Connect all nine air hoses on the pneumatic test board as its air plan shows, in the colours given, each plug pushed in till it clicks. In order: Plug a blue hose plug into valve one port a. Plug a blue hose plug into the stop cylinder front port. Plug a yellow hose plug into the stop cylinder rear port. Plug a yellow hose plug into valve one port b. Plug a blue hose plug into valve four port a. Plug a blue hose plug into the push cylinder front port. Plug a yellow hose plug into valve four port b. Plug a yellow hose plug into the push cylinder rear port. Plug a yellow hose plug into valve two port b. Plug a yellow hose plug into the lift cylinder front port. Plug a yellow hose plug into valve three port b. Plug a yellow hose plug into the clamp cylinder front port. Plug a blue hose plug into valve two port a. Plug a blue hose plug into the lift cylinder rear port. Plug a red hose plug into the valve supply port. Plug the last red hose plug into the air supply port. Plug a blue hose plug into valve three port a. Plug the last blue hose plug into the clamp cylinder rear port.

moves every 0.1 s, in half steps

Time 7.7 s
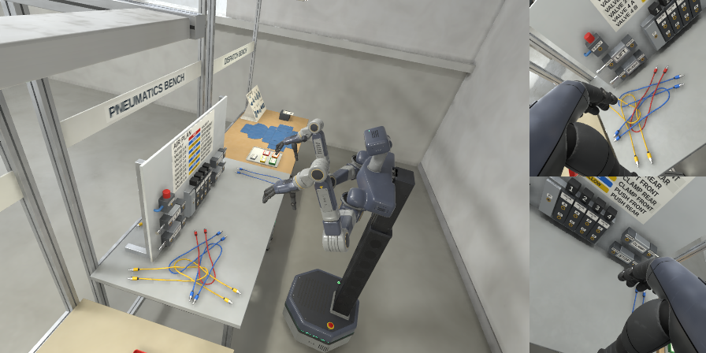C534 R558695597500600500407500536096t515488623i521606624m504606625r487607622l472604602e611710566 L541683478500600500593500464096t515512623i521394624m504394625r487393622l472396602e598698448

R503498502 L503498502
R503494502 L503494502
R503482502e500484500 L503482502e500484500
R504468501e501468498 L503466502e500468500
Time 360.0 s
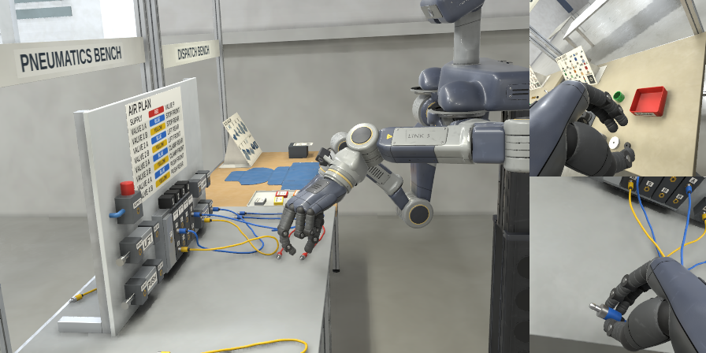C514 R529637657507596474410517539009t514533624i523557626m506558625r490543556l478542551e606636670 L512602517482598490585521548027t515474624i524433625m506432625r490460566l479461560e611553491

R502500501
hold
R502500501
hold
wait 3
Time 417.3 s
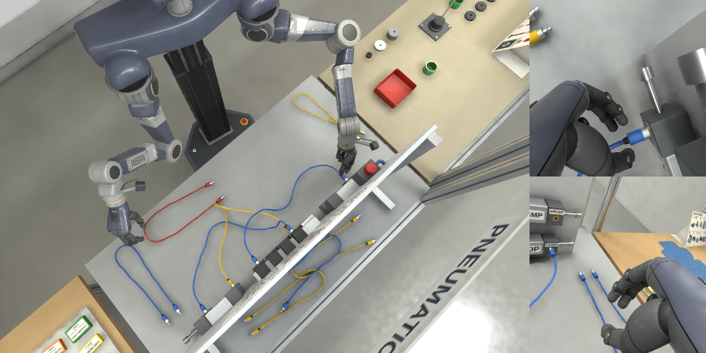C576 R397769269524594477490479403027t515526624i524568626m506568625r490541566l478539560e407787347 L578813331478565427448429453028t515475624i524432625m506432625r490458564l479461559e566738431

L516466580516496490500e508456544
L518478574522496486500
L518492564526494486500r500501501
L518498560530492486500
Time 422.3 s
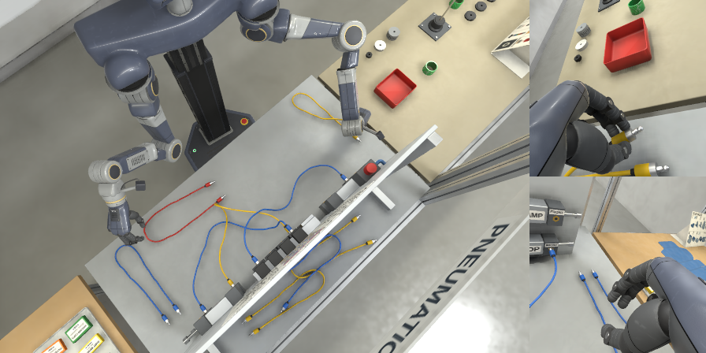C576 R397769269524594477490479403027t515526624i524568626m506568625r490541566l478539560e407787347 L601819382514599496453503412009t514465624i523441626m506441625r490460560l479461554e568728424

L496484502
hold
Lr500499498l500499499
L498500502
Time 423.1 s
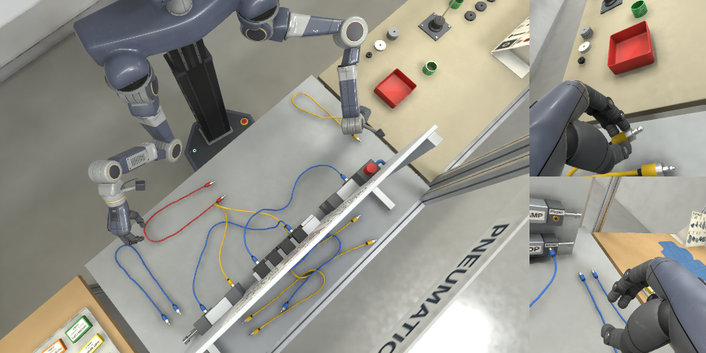C576 R397769269524594477490479403027t515526624i524568626m506568625r490541566l478539560e407787347 L601818382514599496453503412009t514465624i523441626m506441625r490458557l478459552e568727424

hold
L490464494
L484436490
L488450494
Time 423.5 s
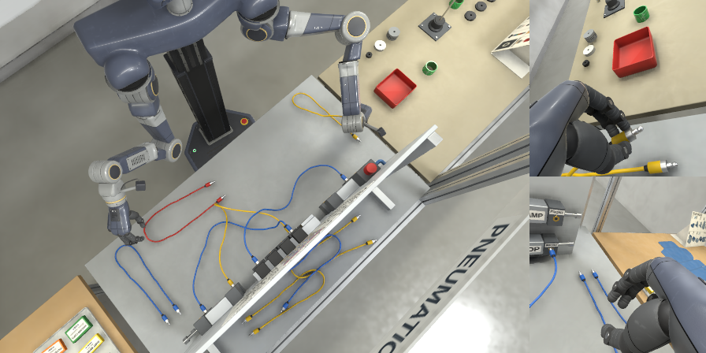C576 R397769269524594477490479403027t515526624i524568626m506568625r490541566l478539560e407787347 L599811381514599496453503412009t514465624i523441626m506441625r490458556l478459551e569723425

L494482498
hold
hold
hold
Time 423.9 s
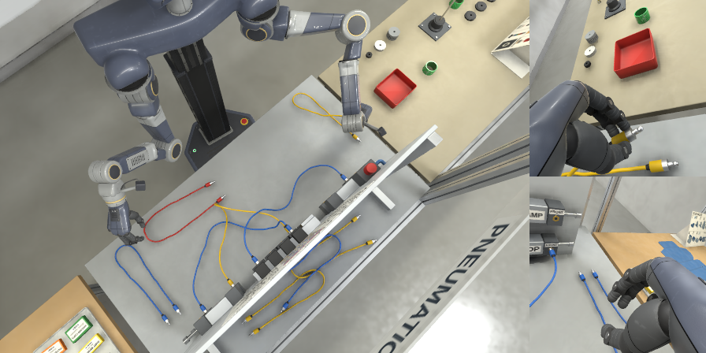C576 R397769269524594477490479403027t515526624i524568626m506568625r490541566l478539560e407787347 L599809381514599496453503412009t514465624i523441626m506441625r490458556l478459551e569722425

hold
hold
L500498500
hold
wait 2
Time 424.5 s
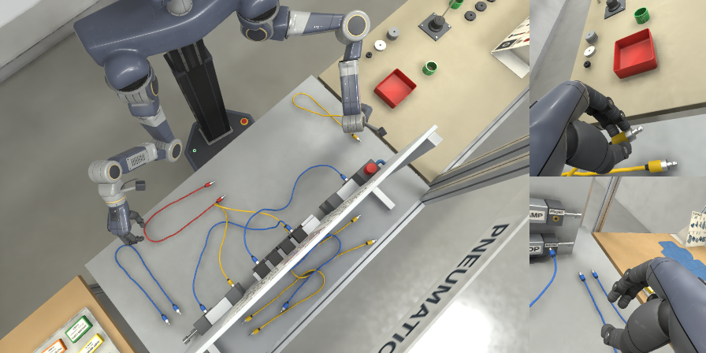C576 R397769269524594477490479403027t515526624i524568626m506568625r490541566l478539560e407787347 L599809380513599496453503412009t514465624i523441626m506441625r490458556l478459551e569723425

B500498500
B500493501
B500484503
B500476505
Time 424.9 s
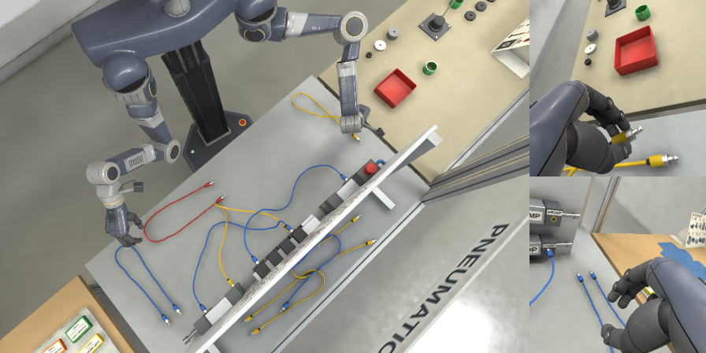C576 R395768267524594477490479403027t515526624i524568626m506568625r490541566l478539560e405787346 L596809380513599496454503411009t514465624i523441626m506441625r490458556l478459551e566723424

B500468507
B500461508
B500454510
B500448511
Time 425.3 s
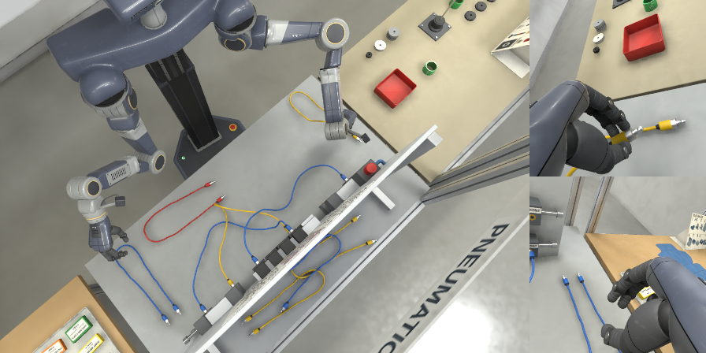C576 R383769255525594478493479402027t515526624i524568626m506568625r490541566l478539560e392787336 L581809374514599497456503410009t514465624i523441626m506441625r490458556l478459551e552722418

B500443512
B501439512
B501435513
B500433514
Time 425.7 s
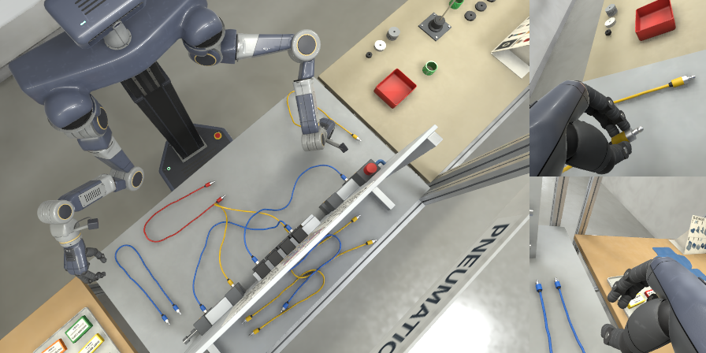C576 R366769239525594479497479402027t515526624i524568626m506568625r490541566l478539560e373787320 L559809364514599497460503409009t514465624i523441626m506441625r490458556l478459551e529723408

B500431515
Lt503476490m500512494r500499499l500499499 B501431514
B501431514
B500433514
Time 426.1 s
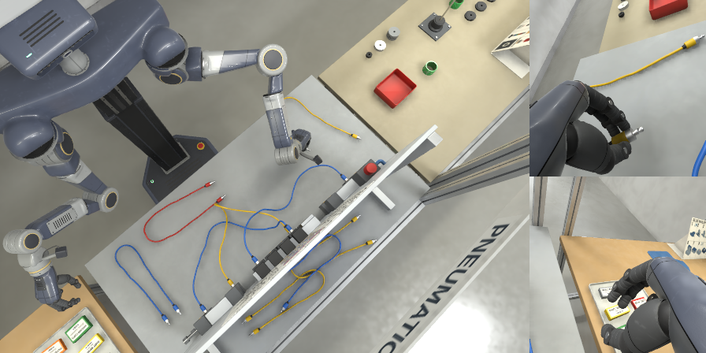C576 R350769221526594480500479402027t515526624i524568626m506568625r490541566l478539560e352787301 L539809355514599498463503407009t514465624i523442626m507441625r490457556l478458551e504723396

B500435514
B501438513
B501442512
B500448511
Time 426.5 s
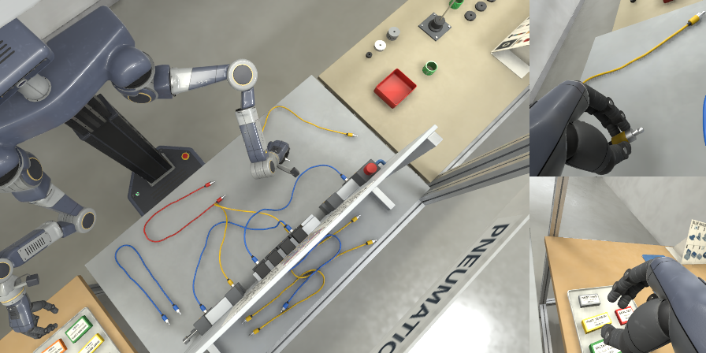C576 R335769203527594481504479402027t515526624i524568626m506568625r490541566l478539560e334787282 L518809344514599498467503406009t514466624i523442626m507441625r490457556l478458551e482723384

B500454509
B500461508
B500468507
B500476505
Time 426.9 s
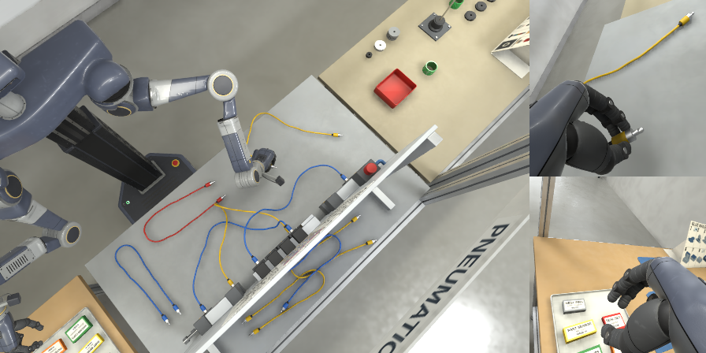C576 R325769190528594482507479402027t515526624i524568626m506568625r490541566l478539560e322787270 L504808335514599499470503405009t514466624i523442626m507441625r490457556l478458551e468723375

B500483503
B500492502
hold
hold
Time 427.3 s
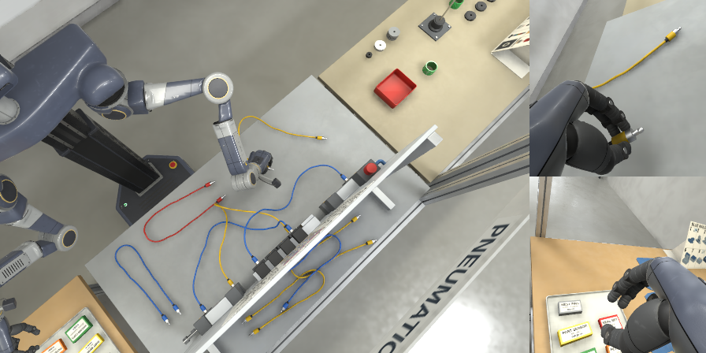C576 R323769188528594482508479402027t515526624i524568626m506568625r490541566l478539560e319787267 L502809334514599499470503405009t514466624i523442626m507441625r490457556l478458551e464723373

hold
hold
hold
Lt505476491
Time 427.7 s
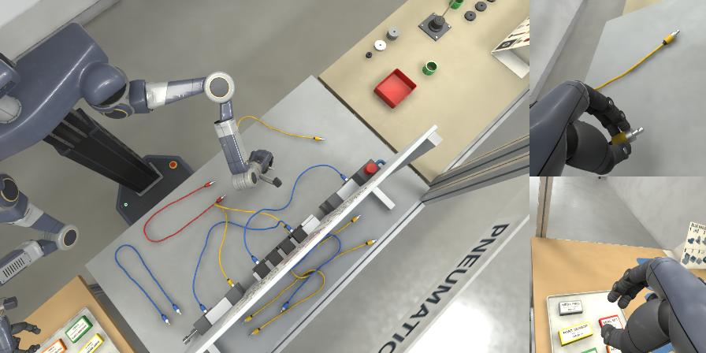C576 R324769188528594482508479402027t515526624i524568626m506568625r490541566l478539560e319787267 L502809335514599499470503405009t514466624i523442626m507441625r490457556l478458551e464723373

hold
hold
L496498498498502500500
L486492474494508498500
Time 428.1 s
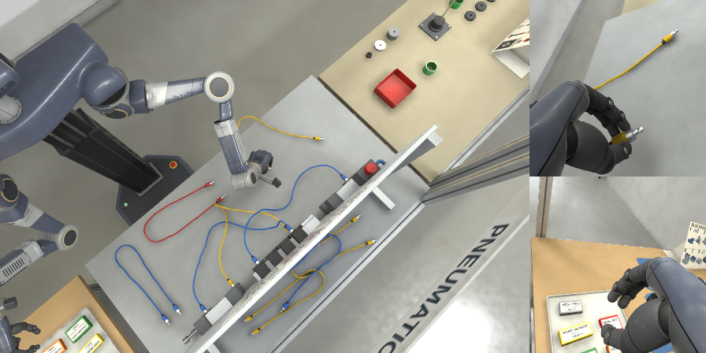C576 R324769188528594482508479402027t515526624i524568626m506568625r490541566l478539560e319787267 L501809334514599497469502405009t514466624i523442626m507441625r490457556l478458551e464722373

L476486446488514496500
L468482428482518494500e502494490
L466480424480520496500e502492488
L466480422480522496500e502494486
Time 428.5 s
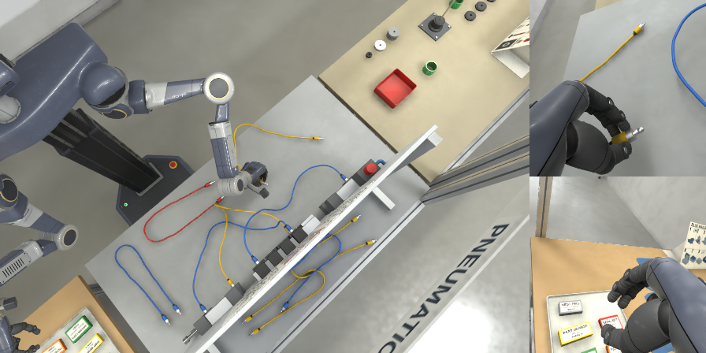C576 R324769188528594482508479402027t515526624i524568626m506568625r490541566l478539560e319786267 L495805317516597482456491411009t514466624i523442626m507441625r490457556l478458551e464721371

L466482424480520496500e502498484
L466482422480520498500e502500482
Re502504494 L468482422482520498500e502500476
L464488422484518498500e502506464
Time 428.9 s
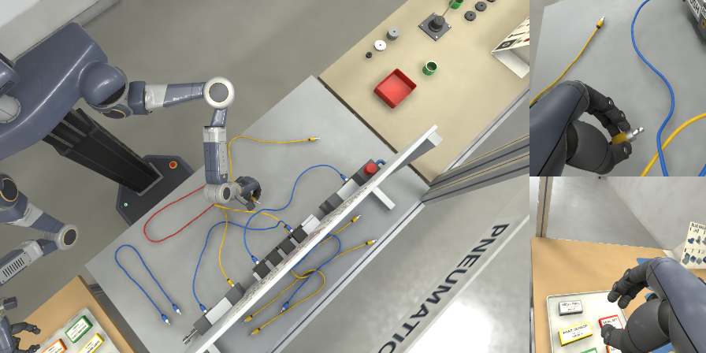C576 R324769188528594482508479402027t515526624i524568626m506568625r490541566l478539560e319786268 L488801299514593467442480421009t514466624i523442626m507441625r490457556l478458551e465721367

L462496422488516498500e502508456
L462506422494516494500e500510440
L460512422500514492500e494520422
L458518422502512490500i498512495m498513493e488520414
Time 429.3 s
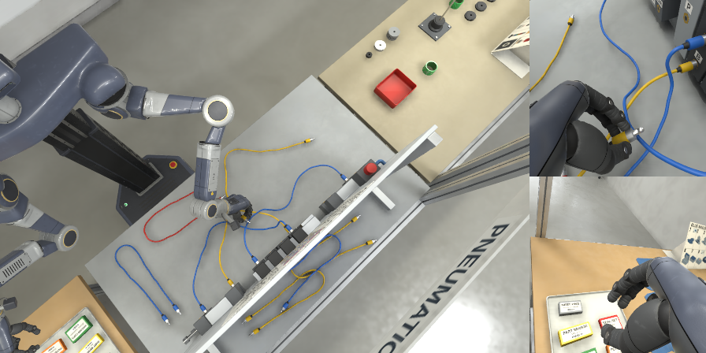C576 R324768188528594482508479402027t515526624i524568626m506568625r490541566l478539560e320787267 L479803281514592462433481428009t514466624i523442626m507441625r490457556l478458551e464724354

L462524424504512488500e481520410
L472530422506510488500e473526408
L486532422506508488500e465530408
L510534428504506492500t505475490m500511494e464530422
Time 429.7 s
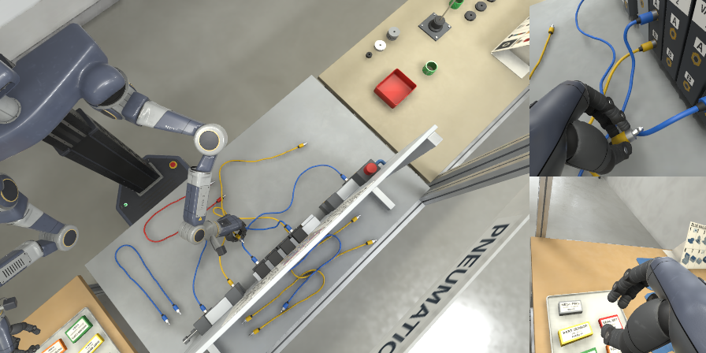C576 R324769188528594482508479402027t515526624i524568626m506568625r490541566l478539560e320787267 L475810264519592465427490433009t514466624i523442625m506442624r490457556l478458551e459729334

L530534440502504494500e466526438
L534528456502502496500
L528518470
L516508484500500498500
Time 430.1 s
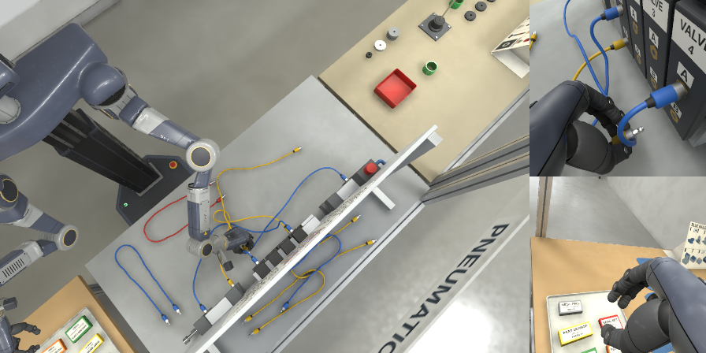C576 R324769188528594482508479402027t515526624i524568626m506568625r490541566l478539560e319786267 L481816255521592467426493433009t515466624i523442625m507442624r490457556l478458551e452734324

Lt503474489i498513495m499511495
hold
hold
hold
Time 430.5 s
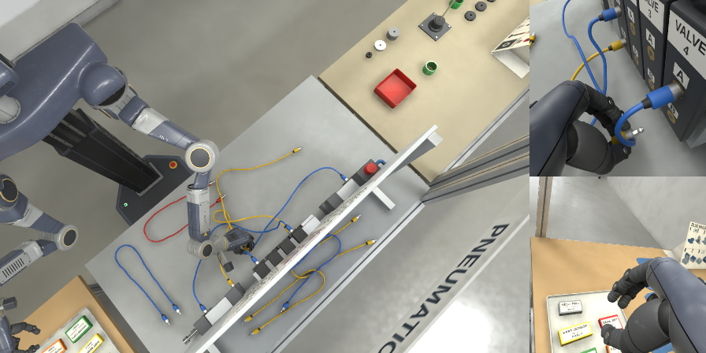C576 R323769188528594482508479402027t515526624i524568626m506568625r490541566l478539560e319786267 L482816255521592467426493433009t514465624i524442625m507441625r490457556l478458551e452734323

L510500496
L520500488
L522498480
L522498476
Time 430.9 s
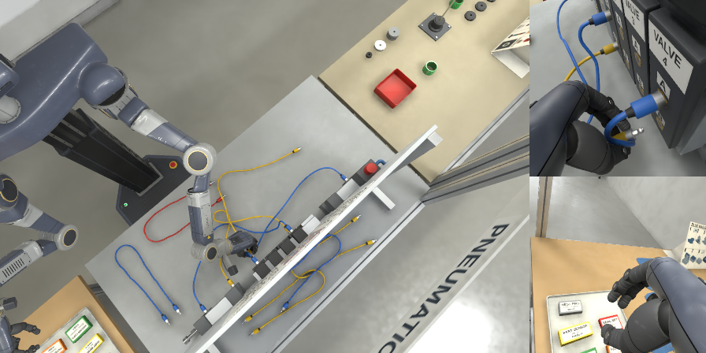C576 R324769188528594482508479402027t515526624i524568626m506568625r490541566l478539560e319786267 L485816251521592467426493433009t513465624i524442625m507441625r490457556l478458551e450735321

L520498480
L516496484
L514496488
L512496492
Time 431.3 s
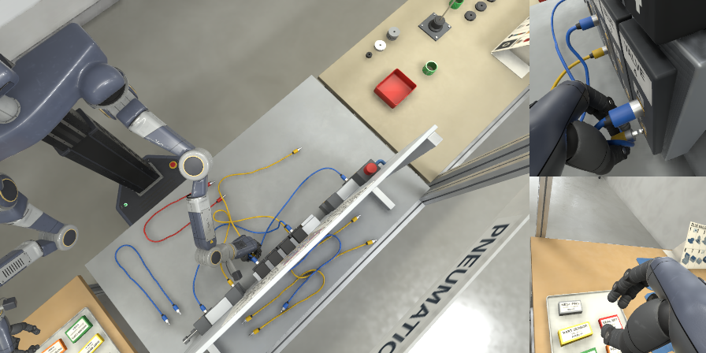C576 R323769188528594482508479402027t515526624i524568626m506568625r490541566l478539560e319786267 L489816248522592467426493433009t512465624i524442625m507440625r490457556l478458551e447736317

hold
hold
L502498500
hold
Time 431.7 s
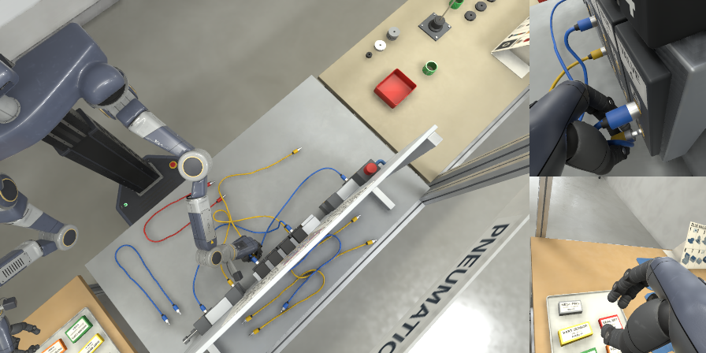C576 R323769188528594482508479402027t515526624i524568626m506568625r490541566l478539560e319786267 L489816248522592467426493433009t512465624i524442625m507440625r490457556l478458551e447736317

hold
L502494500
L502492500
L502490500
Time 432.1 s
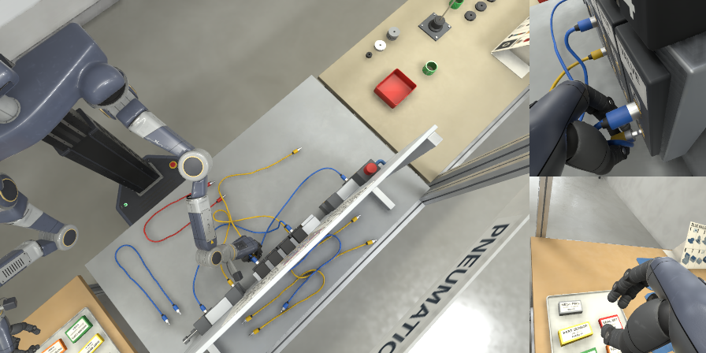C576 R324769188528594482508479402027t515526624i524568626m506568625r490541566l478539560e319786267 L489816248522592467426493433009t512465624i524442625m507440625r490457556l478458551e447736317

L504488498
L504486498
L504486496
L510488490
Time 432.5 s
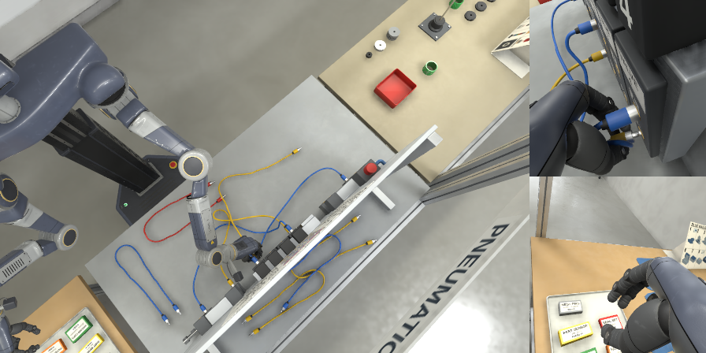C576 R324769188528594482508479402027t515526624i524568626m506568625r490541566l478539560e319786267 L489815248521592467426493433008t511465624i524443625m506440625r490457556l478458551e447736317

L514492484
L512494486
hold
hold
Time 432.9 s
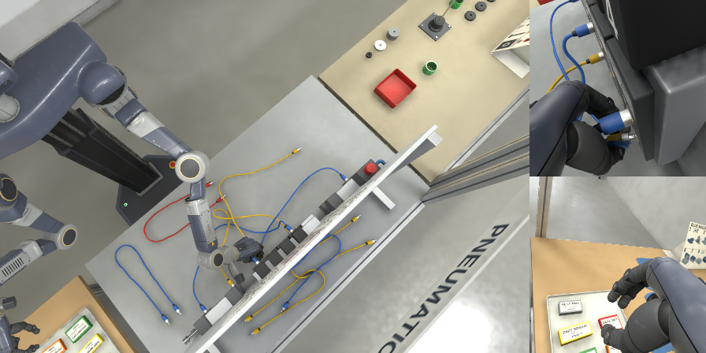C576 R323769188528594482508479402027t515526624i524568626m506568625r490541566l478539560e319786267 L491814246522592467426494433006t507463623i524444624m507439625r490457556l478458551e445736315

hold
hold
L500496492
L496496492
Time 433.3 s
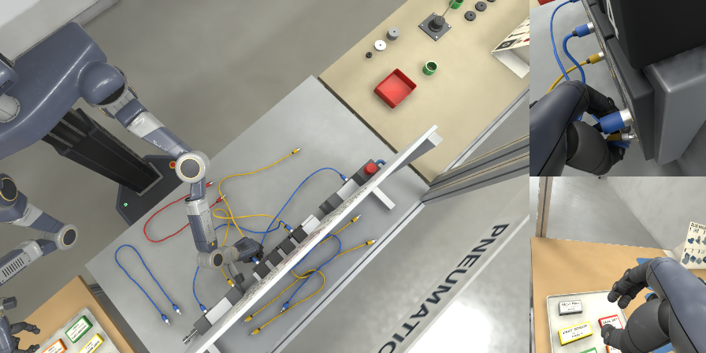C576 R324769188528594482508479402027t515526624i524568626m506568625r490541566l478539560e319786267 L490814246522592467426494433007t507463623i524444625m507439626r490457556l478458551e445736315

L494496490
L494496488
L496496488
L498496488
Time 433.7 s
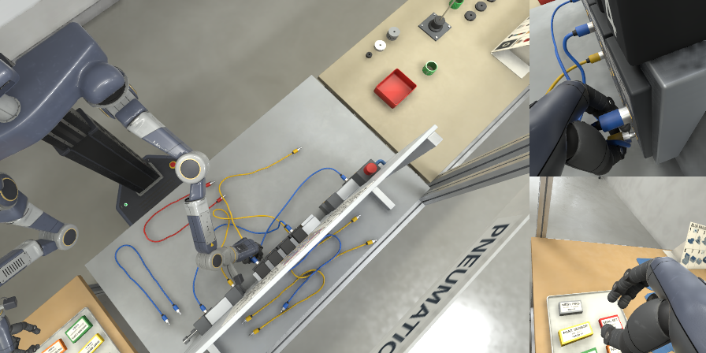C576 R324769188528594482508479402027t515526624i524568626m506568625r490541566l478539560e320786267 L490814246522592467426494433007t509463623i524443625m507439626r490457556l478458551e445736315

hold
L498498490
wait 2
L500498490
L502498490
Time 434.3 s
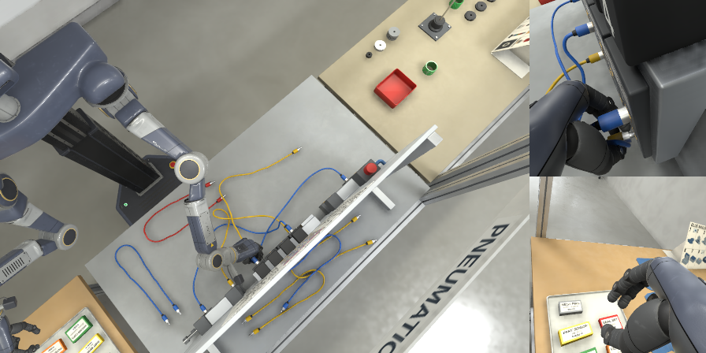C576 R323769188528594482508479402027t515526624i524568626m506568625r490541566l478539560e319786267 L490814246522592467427494432007t509463623i524443625m506439625r490457556l478458551e444736314

hold
L502498490
hold
hold
L500500498t508479492i498510496m499512494r500500501l500500501e504492500
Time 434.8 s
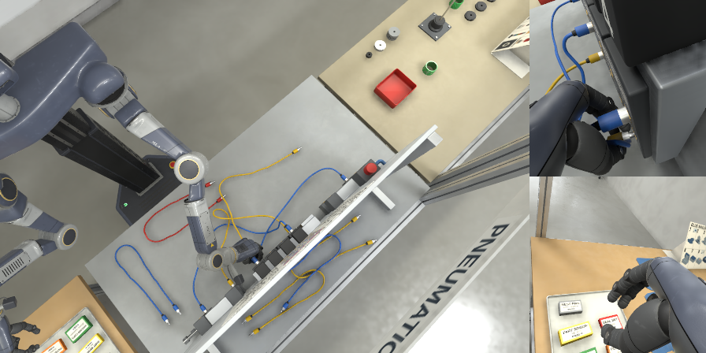C576 R323769188528594482508479402027t515526624i524568626m506568625r490541566l478539560e319786267 L490814246522592467426494433007t509463623i524443625m506439625r490457556l478458551e444736314

L498500504t507491497i499503498m499505497r500501504l501501503
L494502510t506505501i500494500m500497499r500502508l501502507
L488506518t506510501i500491500m500494500r500502505l501502504
L482508524t505510501i500491500m500494500
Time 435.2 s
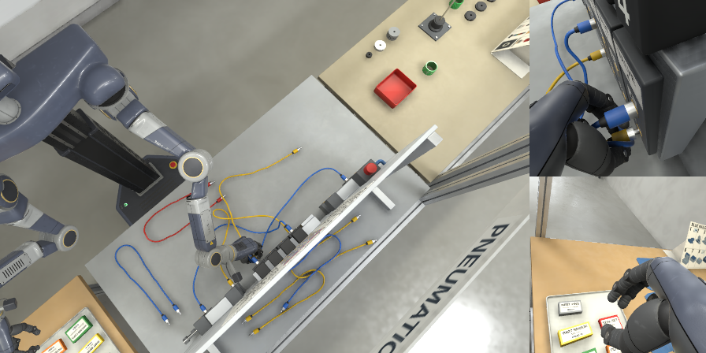C576 R324769188528594482508479402027t515526624i524568626m506568625r490541566l478539560e319787267 L488815247522592467426493433019t514469624i524436625m506435625r490459562l478460556e447735317

L484506524t504509501i500494501r500500502l500500502
L490502516t503506501i500498501r500500502
Lt501502500i500501500m500500501l500500502
Lt499498500m500501500r500500502l500500502
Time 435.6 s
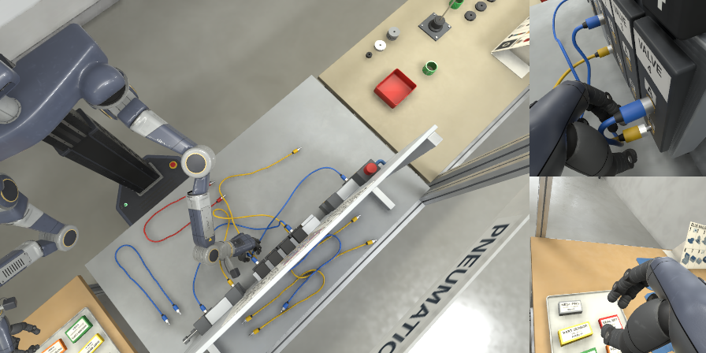C576 R323769188528594482508479402027t515526624i524568626m506568625r490541566l478539560e319787267 L487815250522592467426493433029t517476625i524432626m506432625r490459564l478460558e449735319

Lr500500502
hold
L498498504t499496500i500503500m500504500l501501501
Lt499495500i500504500m500505500
Lt500495500
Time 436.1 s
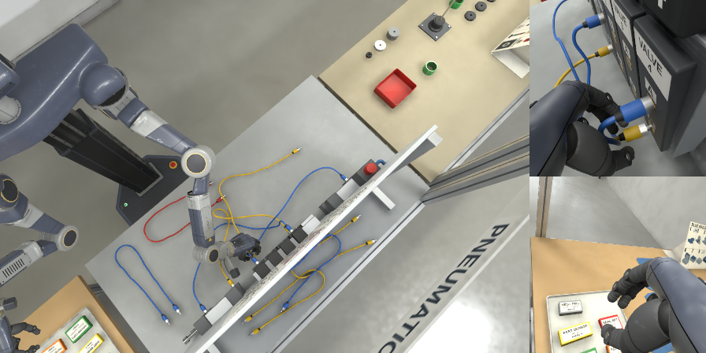C576 R324769188528594482508479402027t515526624i524568626m506568625r490541566l478539560e319787267 L487816250521592467426493433020t515471624i524436625m506436625r490459566l479461560e449735319

Lt500495500i500504500m500505500
Lt500495500i500504500m500505500
Lt500495500i500504500m500505500
Lt500495500i500504500m500505500
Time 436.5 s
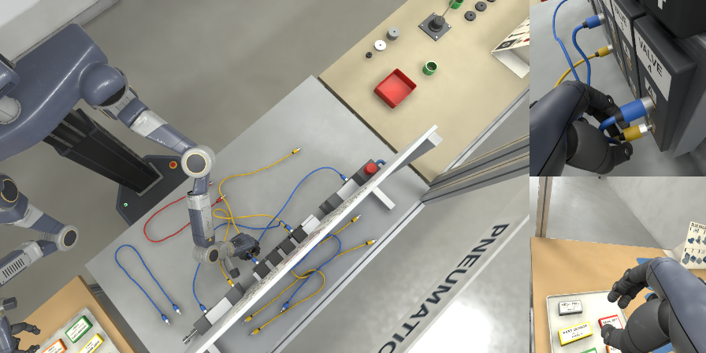C576 R324769188528594482508479402027t515526624i524568626m506568625r490541566l478539560e319787267 L487816250521592467426493433012t515467625i524439625m506441625r490459566l479461560e449735319

Lt500500499i500499500m500505500
Lt500500499m500505500
L500500502m500505500
Lm500505500
